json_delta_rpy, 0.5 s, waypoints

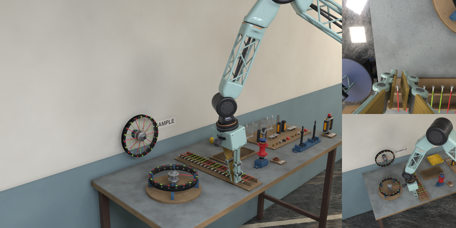R 696 -42 65, -18 -13 -97, 65 -76 -2, 10. Base. Camera 802 1319 733, 12 -95 -28, -99 -12 0

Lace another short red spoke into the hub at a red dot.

{"arm": {"position": {"x": -13.9, "y": -5.1, "z": -8.0}, "rotation": {"roll": -2.3, "pitch": 1.1, "yaw": 9.4}}}
